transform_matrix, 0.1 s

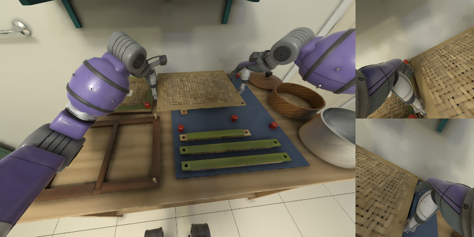R 620 -302 74, 1 13 -99, 100 -6 0, 92, tips 15 -7 124, 24 100 125, 6 101 125, -10 41 66. L 619 53 74, 1 -14 -99, -100 -6 -1, 92, tips 15 7 125, 21 -100 125, 4 -100 125, -12 -101 122. Base. Head -5 50. Camera 190 -7 384, 64 -6 -77, -9 -100 0
right matrix: 0.056 0.998 0.010 0.620 0.990 -0.057 0.131 -0.302 0.132 0.003 -0.991 0.074; gripper: 0.092; thumb: 0.015 -0.007 0.124; index: 0.024 0.100 0.125; middle: 0.006 0.101 0.125; ring: -0.010 0.041 0.066
left matrix: 0.057 -0.998 0.014 0.619 -0.988 -0.058 -0.141 0.053 0.141 -0.006 -0.990 0.074; gripper: 0.092; thumb: 0.015 0.007 0.125; index: 0.021 -0.100 0.125; middle: 0.004 -0.100 0.125; ring: -0.012 -0.101 0.122
base: 0.000 0.000 0.000
head: -0.086 0.871

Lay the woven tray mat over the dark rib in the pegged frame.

right matrix: 0.045 0.999 0.006 0.598 0.990 -0.046 0.137 -0.265 0.137 0.000 -0.991 0.075; thumb: 0.017 -0.007 0.125; index: 0.027 0.099 0.126
left matrix: 0.057 -0.998 0.006 0.595 -0.988 -0.058 -0.140 0.083 0.140 0.002 -0.990 0.075; thumb: 0.019 0.006 0.125; index: 0.023 -0.101 0.125; middle: 0.004 -0.101 0.125
head: -0.085 0.871
